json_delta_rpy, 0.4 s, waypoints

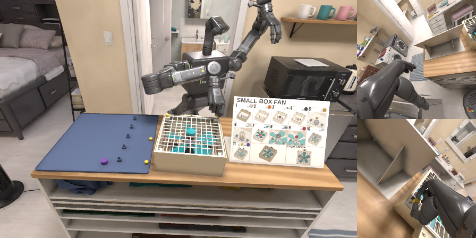R 465 -173 142, 0 -1 -100, 97 -24 0, 5, tips 18 32 107, 18 60 108, 7 45 63, -10 43 56, -22 42 51. L 261 238 442, 0 0 -100, -100 0 0, 96, tips 15 12 123, 21 -106 124, 4 -106 125, -13 -107 122, -28 -104 102. Base. Camera 1130 -682 640, -76 34 -55, 39 92 3

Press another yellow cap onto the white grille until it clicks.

{"right": {"position": {"x": 0.0, "y": 1.8, "z": -8.3}, "rotation": {"roll": 0.1, "pitch": 0.0, "yaw": 0.1}, "grip": 0.00, "thumb": {"thumb_x": -0.5, "thumb_y": 6.0, "thumb_z": -3.2}, "index": {"index_x": 1.1, "index_y": -8.9, "index_z": -4.8}, "middle": {"middle_x": 0.0, "middle_y": 0.0, "middle_z": 0.6}, "ring": {"ring_x": -0.1, "ring_y": 0.2, "ring_z": -0.3}, "little": {"little_x": 0.4, "little_y": 0.0, "little_z": 0.0}}, "left": {"rotation": {"roll": 0.1, "pitch": 0.0, "yaw": 0.0}}, "base": {"forward": -0.1, "left": -0.1, "turn_left": 0.0}}
